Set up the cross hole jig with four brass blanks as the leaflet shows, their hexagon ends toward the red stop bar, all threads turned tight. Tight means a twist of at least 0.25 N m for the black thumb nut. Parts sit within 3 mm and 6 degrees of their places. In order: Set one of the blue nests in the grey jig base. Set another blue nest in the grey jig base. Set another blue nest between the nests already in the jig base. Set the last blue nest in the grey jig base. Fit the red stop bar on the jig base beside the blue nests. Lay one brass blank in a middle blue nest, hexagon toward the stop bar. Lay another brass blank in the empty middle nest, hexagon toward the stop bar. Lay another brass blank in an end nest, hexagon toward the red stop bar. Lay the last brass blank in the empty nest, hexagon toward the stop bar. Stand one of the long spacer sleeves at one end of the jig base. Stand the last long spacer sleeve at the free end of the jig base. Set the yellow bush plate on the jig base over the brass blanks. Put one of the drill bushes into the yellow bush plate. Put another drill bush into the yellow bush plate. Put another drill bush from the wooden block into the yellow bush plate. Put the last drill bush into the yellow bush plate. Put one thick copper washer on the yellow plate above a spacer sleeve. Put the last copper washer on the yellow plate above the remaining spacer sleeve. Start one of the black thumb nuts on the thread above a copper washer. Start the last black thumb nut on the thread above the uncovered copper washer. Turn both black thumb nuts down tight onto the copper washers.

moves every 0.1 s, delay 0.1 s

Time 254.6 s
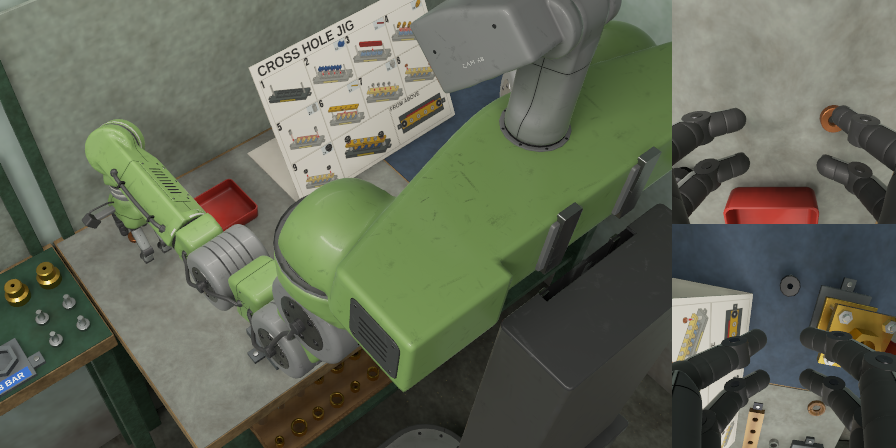C552 R573743539500600500579500438024t518480646i518520647m482520646r482480647e576705466 L410789459500600500438500579058t519542644i518468633m482468633r482532633e462726401

L497502509t500488488i500503498m500502498r500498498
L496503510t500491492i500503499m500503499r500497499
L496504510t500494498i500501500m500501500r500499500
L497503509t500504505i500504499m500505499r500495499
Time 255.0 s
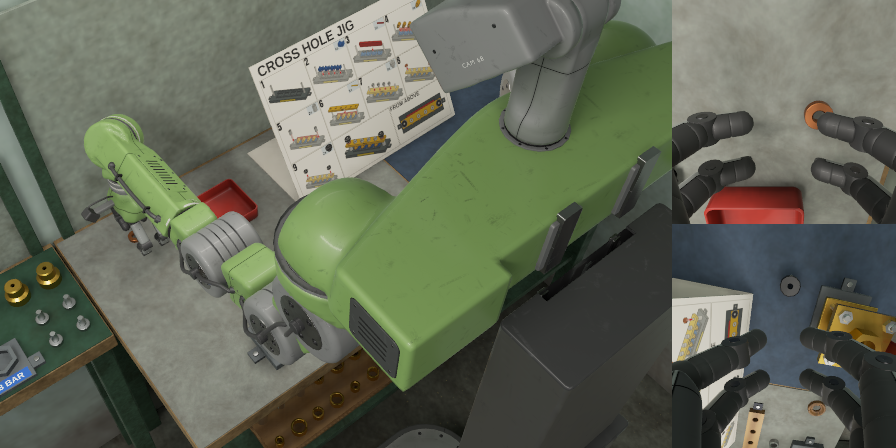C552 R573743539500600500579500438024t518480646i518520647m482520646r482480647e576705466 L408791464500600500438500579040t519528631i518473630m482473630r482527630e459723406

L498502508t500506503i500501500m500501500r500499500
L498501506t500500497
L498502505t500496496
L498502505t500496497
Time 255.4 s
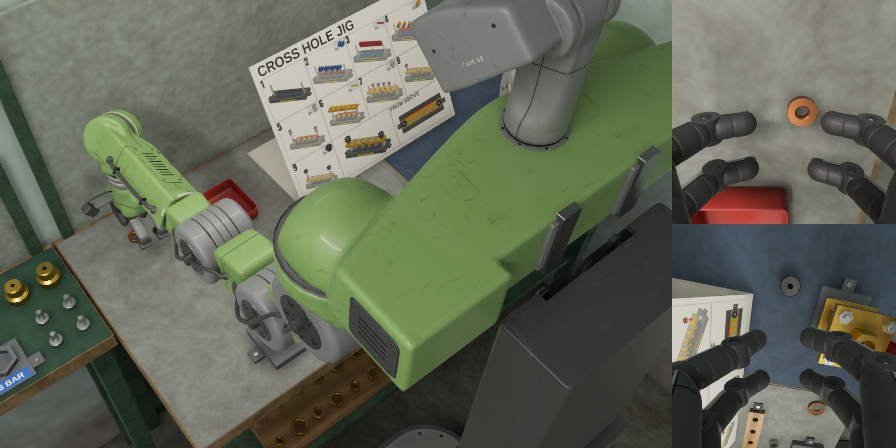C552 R573743539500600500579500438024t518480646i518520647m482520646r482480647e576705466 L408792468500600500438500579041t519531632i518474630m482474630r482526630e457721408

L498501505501500499500t500497499
L498501505t500497499i500502500m500502500r500498500
L498501504i500500501m500500501r500500501
Lt500499500
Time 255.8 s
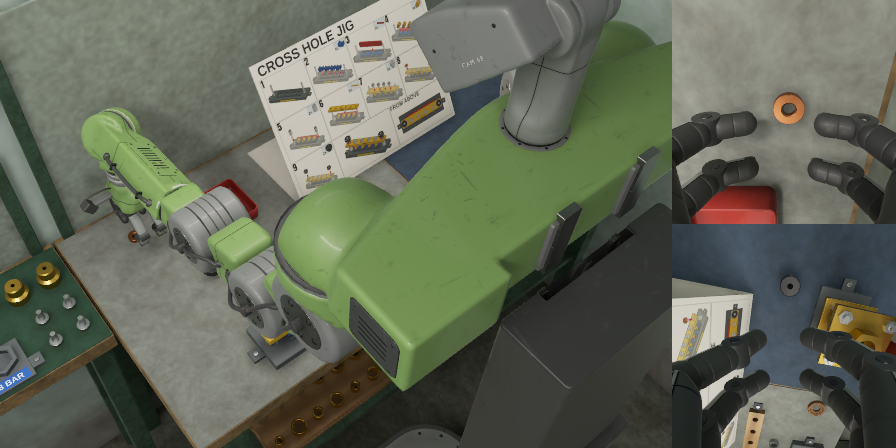C552 R573743539500600500579500438024t518480646i518520647m482520646r482480647e576705466 L407793470501600500438500579036t519527630i518474630m482475630r482525630e455718411

L500499499i500499500m500499500r500501500
hold
hold
L501504498
L501510498
